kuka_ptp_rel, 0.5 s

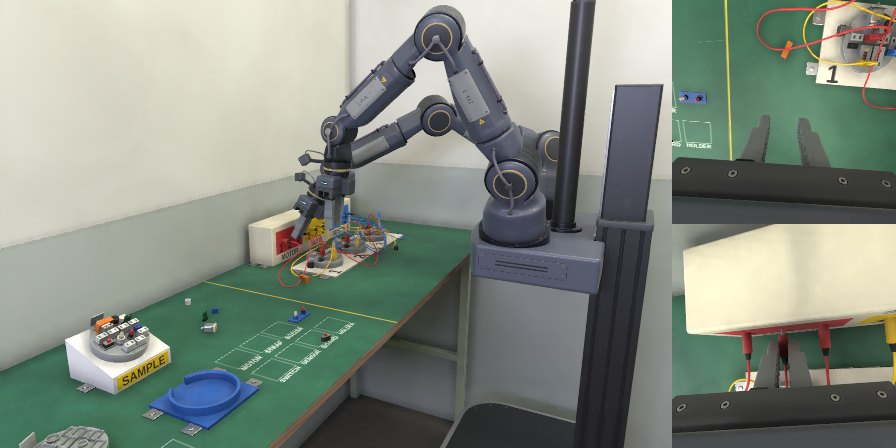R joints -42 84 -33 47 16 35 28, 666 154 80, 45 18 -88, 0 -98 -20, 9. L joints 5 24 -6 104 -23 46 4, 459 306 172, 9 0 -100, -1 -100 0, 30. Torso joints 536. Base. Camera -167 1399 483, 48 -84 -24, -87 -49 -1

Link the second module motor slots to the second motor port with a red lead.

R: PTP_REL {A1 2.32, A2 2.42, A3 -0.25, A4 -6.52, A5 -0.34, A6 3.39, A7 0.30}
R: GRIP(0.0)
L: PTP_REL {A1 0.09, A2 0.33, A3 0.03, A4 -0.37, A5 0.08, A6 0.11, A7 -0.11}
SET_base({forward -0.4, left -0.1, turn_left 0.01})
